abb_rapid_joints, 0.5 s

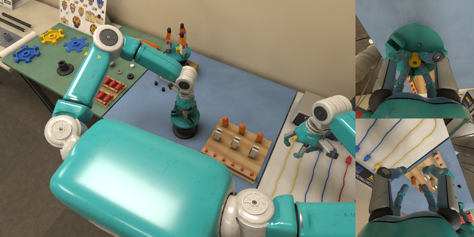R joints 79 95 -68 120 105 -88 -46, 370 -385 224, 0 1 -100, 0 100 1, 46, tips 0 -30 123, 29 0 123, 0 29 123, -29 0 123. L joints 107 33 -102 100 -74 64 106, 415 58 127, 1 2 -100, 90 43 2, 23, tips 0 18 123, 18 0 123, 0 -18 123, -18 0 123. Torso joints 435. Base. Camera -127 -173 932, 51 25 -82, 42 -91 -2
T_ROB_R: MoveAbsJ [79.1,94.8,-68.0,120.3,105.4,-87.7,-46.2], vmax, fine, tool0;
T_ROB_R: g_MoveTo 46.0;
T_ROB_R: Set_thumb [0.0,-30.0,122.8];
T_ROB_R: Set_index [29.4,0.0,123.2];
T_ROB_R: Set_middle [0.0,29.4,123.2];
T_ROB_R: Set_ring [-29.4,0.0,123.2];
T_ROB_L: MoveAbsJ [107.3,33.4,-102.0,100.3,-74.2,64.2,106.4], vmax, fine, tool0;
T_ROB_L: g_MoveTo 22.6;
T_ROB_L: Set_thumb [0.0,18.5,122.7];
T_ROB_L: Set_index [17.7,0.0,123.3];
T_ROB_L: Set_middle [0.0,-17.6,123.4];
T_ROB_L: Set_ring [-17.7,0.0,123.4];
Set_torso [435.2];
Set_base [0.0,0.0,0.0];

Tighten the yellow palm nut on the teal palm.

T_ROB_R: g_MoveTo 46.4;
T_ROB_R: Set_thumb [0.0,-30.1,122.7];
T_ROB_R: Set_index [29.7,0.0,123.3];
T_ROB_R: Set_middle [0.0,29.8,123.3];
T_ROB_R: Set_ring [-29.7,0.0,123.3];
T_ROB_L: MoveAbsJ [103.8,34.0,-97.8,100.5,-77.8,67.6,62.4], vmax, fine, tool0;
T_ROB_L: g_MoveTo 2.4;
T_ROB_L: Set_thumb [0.0,2.2,113.1];
T_ROB_L: Set_index [-7.3,0.0,107.7];
T_ROB_L: Set_middle [0.0,6.9,107.6];
T_ROB_L: Set_ring [7.9,0.0,107.6];
